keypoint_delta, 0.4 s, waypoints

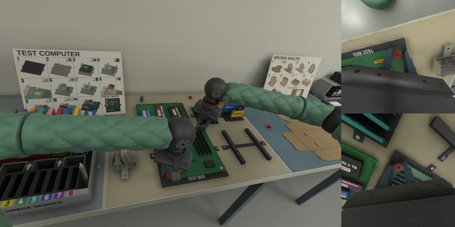R 226 531 574, 0 100 0, 85 0 -53, 28. L 68 532 313, -1 100 0, -97 -1 23, 29. Base. Camera 1380, 9 64 77, 99 -14 0

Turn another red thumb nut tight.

R499502499497500458506500543 L499502501510499457492499540 B500500500
